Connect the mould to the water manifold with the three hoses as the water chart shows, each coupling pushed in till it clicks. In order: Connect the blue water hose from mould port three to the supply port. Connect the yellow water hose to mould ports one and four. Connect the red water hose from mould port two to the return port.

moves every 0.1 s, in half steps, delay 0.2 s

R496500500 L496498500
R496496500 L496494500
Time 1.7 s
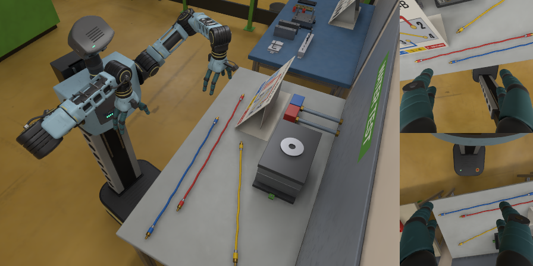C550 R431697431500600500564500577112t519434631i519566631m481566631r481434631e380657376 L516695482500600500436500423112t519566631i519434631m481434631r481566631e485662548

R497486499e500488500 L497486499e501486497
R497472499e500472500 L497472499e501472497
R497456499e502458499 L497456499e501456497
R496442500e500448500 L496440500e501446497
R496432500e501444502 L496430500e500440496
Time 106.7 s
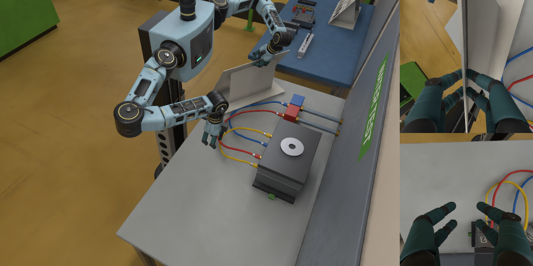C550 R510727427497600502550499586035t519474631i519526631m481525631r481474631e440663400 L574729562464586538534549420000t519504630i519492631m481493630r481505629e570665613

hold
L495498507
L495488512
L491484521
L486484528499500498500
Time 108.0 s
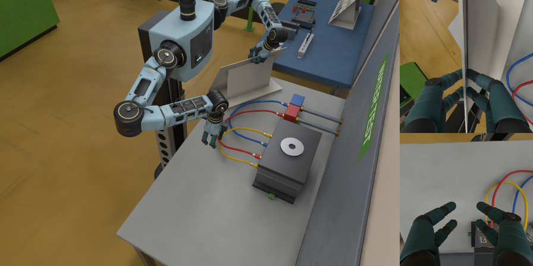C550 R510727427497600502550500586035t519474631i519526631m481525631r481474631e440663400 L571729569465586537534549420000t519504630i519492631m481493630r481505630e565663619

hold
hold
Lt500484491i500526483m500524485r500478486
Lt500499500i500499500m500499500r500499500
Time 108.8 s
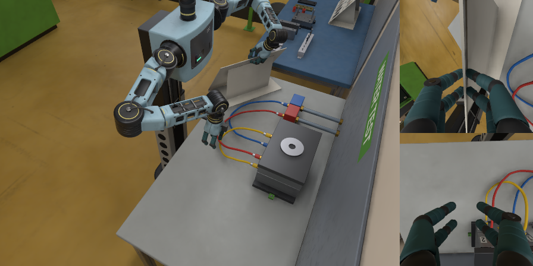C550 R510727428497600502550500586035t519474631i519526631m481525631r481474631e440663400 L571729569465586537535549420001t519506631i519489631m481490631r481507630e564664619

Lt500535499i500469500m500468500r500541498
Lt500536499i500464500m500463500r500543498
Lt500535500i500463500m500463500r500537500
Lt500522500
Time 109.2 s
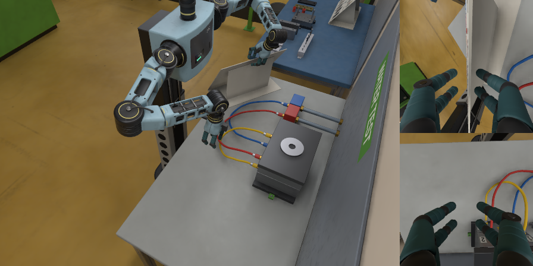C550 R510726428497600502550500586035t519474631i519526631m481525631r481474631e440663400 L571730570465586537535549420043t519531631i519471631m481471631r481530631e564664619

Lt500513500r500511501
Li500494499r500503500
hold
hold
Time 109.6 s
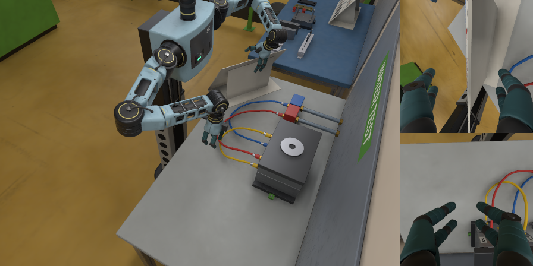C550 R510726428497600502550500586035t519474631i519526631m481525631r481474631e440663400 L571730570465586537535549420112t519566631i519435631m481435631r481566631e564664619

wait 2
L499494498
L502482492
L507460487499498498500
L513434482501496497500
L514410492502490495500
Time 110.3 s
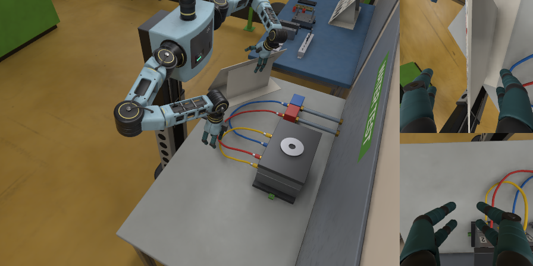C550 R510726428497600502550500586035t519474631i519526631m481525631r481474631e440663400 L571728569465586537535549420112t519567631i519434631m481434631r481566631e565663619

L515392515502480492500
L511404544505470488500
L504440571506462485500
L499486585508458482500
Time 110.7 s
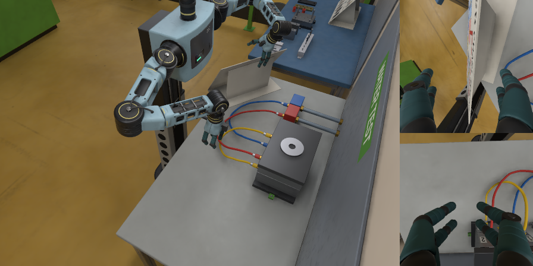C550 R510727428497600502550500586035t519474631i519526631m481525631r481474631e440663400 L574714568466587535542547423112t519567631i519434631m481434631r481566631e562660621

L496526593509456479500
L493550591509456479500
L488566586509456479500e414496543
L481574577509456479500e417496536
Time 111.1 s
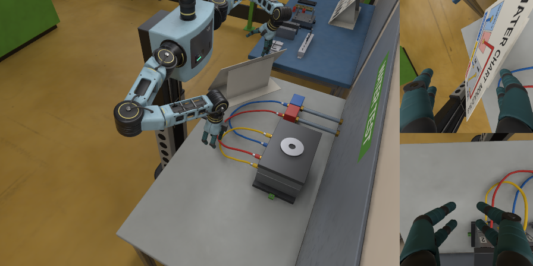C550 R510726428497600502550500586035t519474631i519526631m481525631r481474631e440663400 L574711580467589531561545434112t519567631i519434631m481434631r481566631e553659628

L474580565508456477500e424494528
L467584552505456477500e428492523
L461586542504456477500
L457590533502456478500
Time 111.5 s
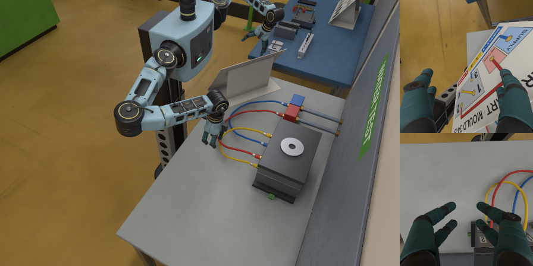C550 R510726428497600502550500586035t519474631i519526631m481525631r481474631e440663400 L572722593470592527580539455112t519567631i519434631m481434631r481566631e539658635

L451592527502456478500
L447592520502456478500
L446592518502454478500e466492505
L447594515500454479500e471500505
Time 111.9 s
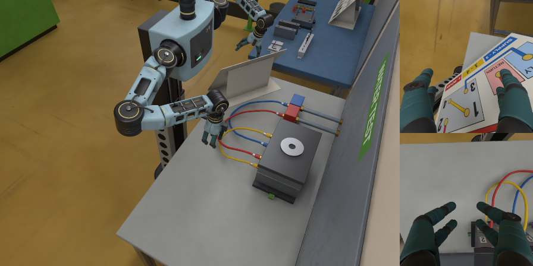C550 R510726428497600502550500586035t519474631i519526631m481525631r481474631e440663400 L565739599476595521594528480112t519567631i519434631m481434631r481566631e528656637

L447596515499454478500
L448594513499456478500
L447592511498458480500e520496496
L447588507499462482500e540496494
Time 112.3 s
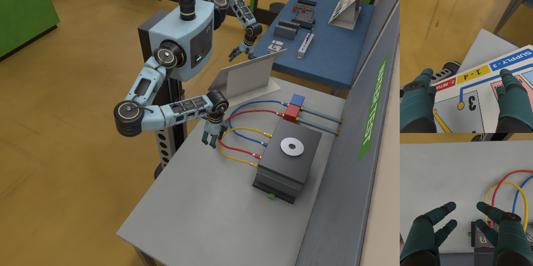C550 R510726428497600502550500586035t519474631i519526631m481525631r481474631e440663400 L558753601481597517598519503112t519567631i519434631m481434631r481566631e525656637

L449584503498464483500e560500488
L451582497498468483500e569512485
L451578493496470484500e577524478
L454570491495474487500e573530478
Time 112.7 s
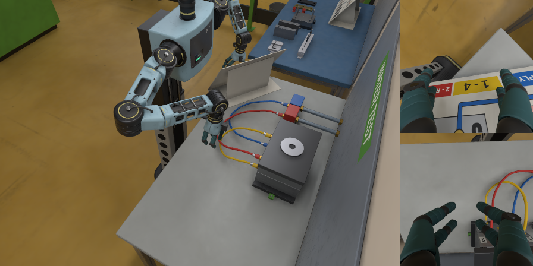C550 R510726428497600502550500586035t519474631i519526631m481525631r481474631e440663400 L549770603489599513596507527112t519567631i519434631m481434631r481566631e534656636

L461556492497480490500e561532478
L474538494497486495500e543526483
L485520497
hold
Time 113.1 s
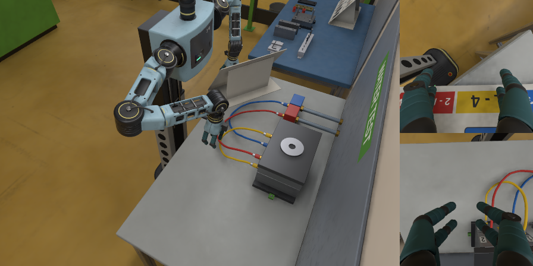C550 R510726428497600502550500586035t519474631i519526631m481525631r481474631e440663400 L542782601495599510592501540112t519567631i519434631m481434631r481566631e544661632

hold
hold
hold
hold
hold
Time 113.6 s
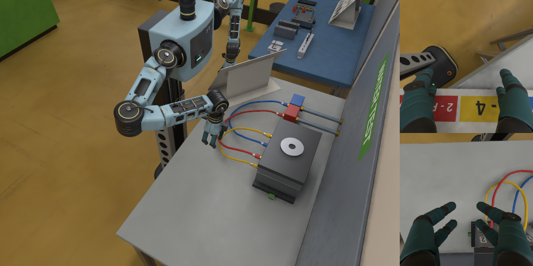C550 R510726428497600502550500586035t519474631i519526631m481525631r481474631e440663400 L541783601495599509591500542112t519567631i519434631m481434631r481566631e546661632

L501502502
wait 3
L502500492
L507500483500498500500
L511500471
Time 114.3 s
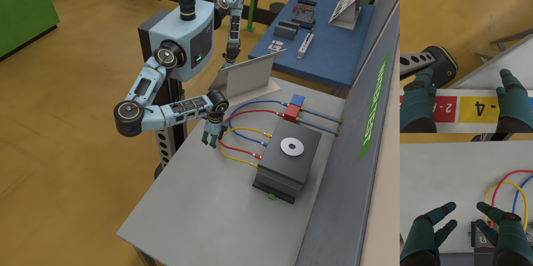C550 R510726428497600502550500586035t519474631i519526631m481525631r481474631e440663400 L541784601495599509591500542112t519567631i519434631m481434631r481566631e546662632

L515498465502496499500
L515498460
L515498457500496500500
L514500456500494500500
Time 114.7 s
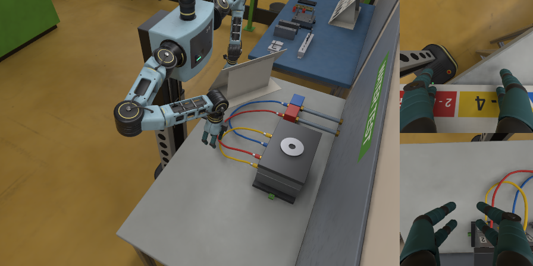C550 R510726428497600502550500586035t519474631i519526631m481525631r481474631e440663400 L543784597495599510590500544112t519567631i519434631m481434631r481566631e548663631

L516500455
L516500455499496498500
L516500455497496499500
L514500456
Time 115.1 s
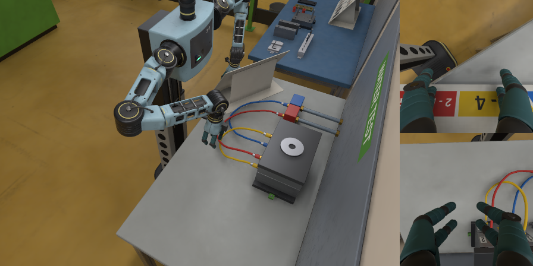C550 R510726428497600502550500586035t519474631i519526631m481525631r481474631e440663400 L546784590495599510589500546112t519567631i519434631m481434631r481566631e552666628

L514500456500496500500
L514500456500496500500
L514500456500494500500
L516500455e517522481
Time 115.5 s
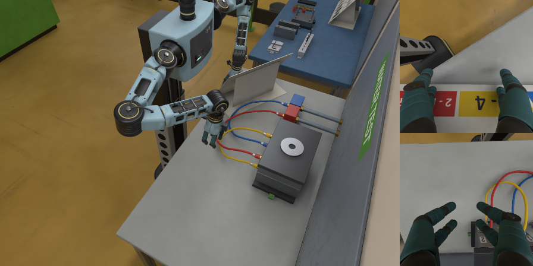C550 R510726428497600502550500586035t519474631i519526631m481525631r481474631e440663400 L549784581495599509587500549112t519567631i519434631m481434631r481566631e557670624

L516500455500494500500e517522481
L514500456e518522479
L515500457500494500500m500499500e521518477
L515500460
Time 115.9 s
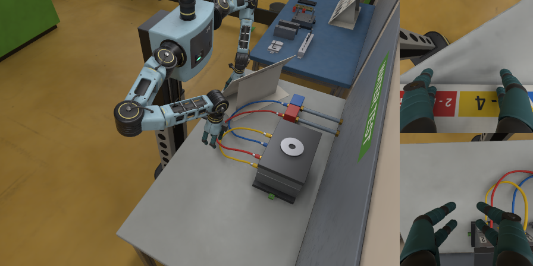C550 R510726428497600502550500586035t519474631i519526631m481525631r481474631e440663400 L551784574495599509586500551112t519567631i519434631m481434631r481566631e560673621

L513500465r500499501
L505500477
L502500487m500501500r500499500
hold
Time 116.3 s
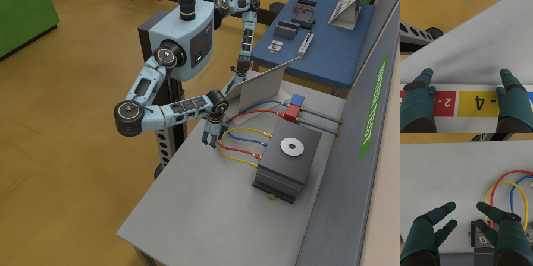C550 R510727428497600502550500586035t519474631i519526631m481525631r481474631e440663400 L554784569494599509585500553112t519567631i519434631m481433631r481566631e563675618

hold
L500500500500498500500
Lm500501500
hold
L501500497
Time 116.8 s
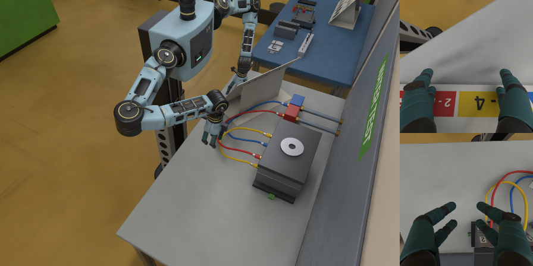C550 R510726428497600502550500586035t519474631i519526631m481525631r481474631e440663400 L554784568494599509585500553112t519567631i519434631m481433631r481566631e564676617

L503500489m500502500
L507500483500498500500
L509500475
L511498471499496498500m500501501r500500501
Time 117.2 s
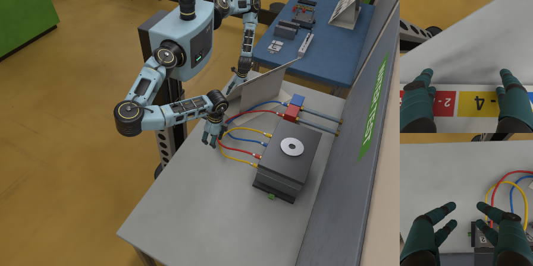C550 R510726428497600502550500586035t519474631i519526631m481525631r481474631e440663400 L554784566494599509585500553112t519567631i519434631m481434630r481566631e564677616

L513498470499496498500
L513500470
L513500470500496500500m500502501
L511500471500496500500
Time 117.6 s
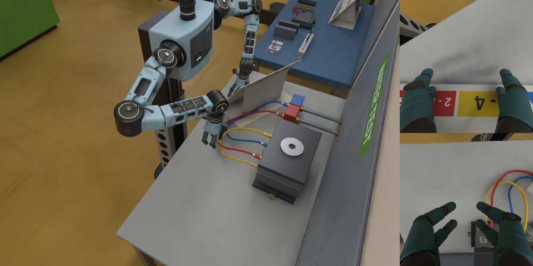C550 R510726428497600502550500586035t519474631i519526631m481525631r481474631e440663400 L556784562495599509584500555112t519567631i519434631m481434631r481566632e566678614

L512500473r500500499
L509500479500496500500
hold
Lm500502501
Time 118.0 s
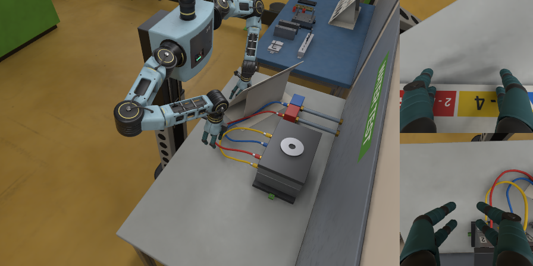C550 R510726428497600502550500586035t519474631i519526631m481525631r481474631e440663400 L558784557494599509583500556112t519567631i519434631m481434631r481566631e568680610

hold
hold
L495500507
L490500515
L482500526
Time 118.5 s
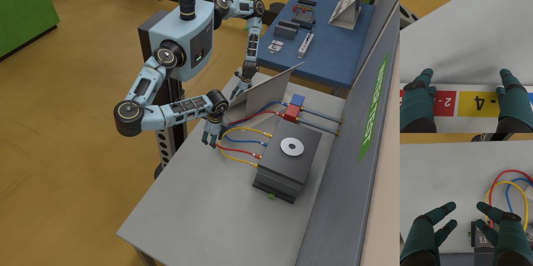C550 R510726428497600502550500586035t519474631i519526631m481525631r481474631e440663400 L559784557494599509583500556112t519567631i519434631m481434631r481566631e568680610

L479498532m500501500
L477492538m500499500
L477488542
L475478555
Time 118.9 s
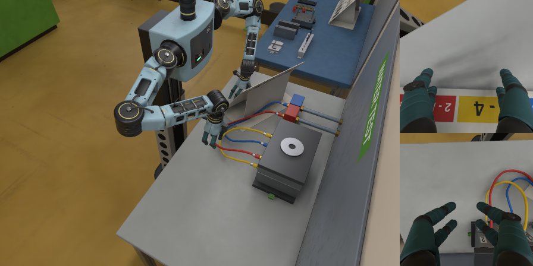C550 R510726428497600502550500586035t519474631i519526631m481525631r481474631e440663400 L556783561494599509582500557112t519567631i519434631m481435632r481566631e566679614

L470468569
L466460583
L463458586
L467464573
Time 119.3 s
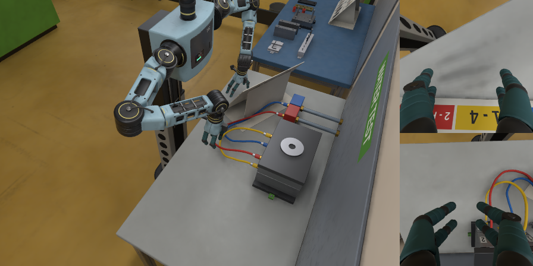C550 R510727428497600502550500586035t519474631i519526631m481525631r481474631e440663400 L552779571494599509582500557112t519567631i519434631m481434632r481566631e559672622

L477474554
L487486530
hold
L497498504
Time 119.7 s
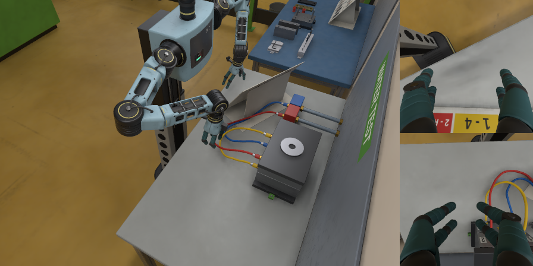C550 R510726428497600502550500586035t519474631i519526631m481525631r481474631e440663400 L547774581494599509582500557112t519567631i519434631m481434632r481566631e551664629

hold
hold
hold
hold
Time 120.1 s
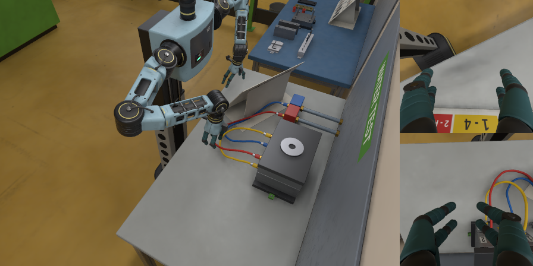C550 R510726428497600502550500586035t519474631i519526631m481525631r481474631e440663400 L547774581494599509582500557112t519567631i519434631m481434632r481566631e551664629

hold
hold
hold
hold
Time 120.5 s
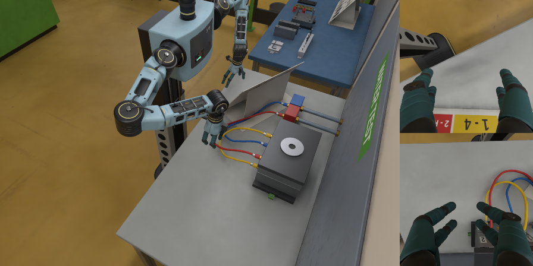C550 R510726428497600502550500586035t519474631i519526631m481525631r481474631e440663400 L547774581494599509582500557112t519567631i519434631m481434632r481566631e551664629

hold
hold
hold
hold
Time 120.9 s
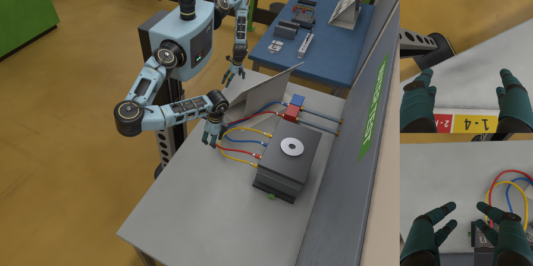C550 R510726428497600502550500586035t519474631i519526631m481525631r481474631e440663400 L547774581494599509582500557112t519567631i519434631m481434632r481566631e551664629

done
